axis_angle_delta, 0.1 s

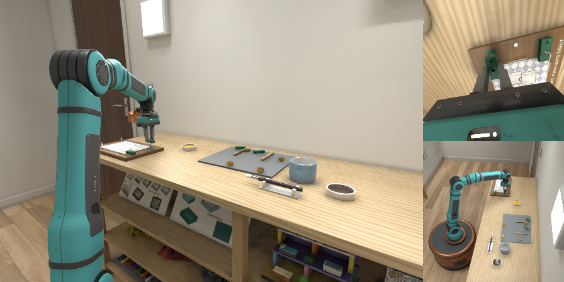R 503 540 907, 0 0 -100, -97 -26 0, 21. Base. Camera 36 -621 1180, 58 78 -23, 80 -60 -2

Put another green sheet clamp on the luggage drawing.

position: 0.0 -0.2 -0.7; rotation: -0.79 -0.61 -0.02 0.1; gripper: 0.0
base: 0.0 0.0 0.0
